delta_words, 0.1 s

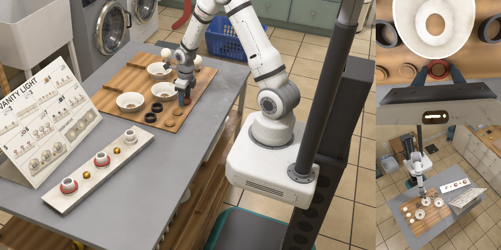R 4 990 1350, 0 100 0, 39 0 92, 57. Base. Camera 1015, 1 64 77, 100 -2 0

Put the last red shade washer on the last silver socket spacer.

R up 13 tipaway 0 close 11 B500500500
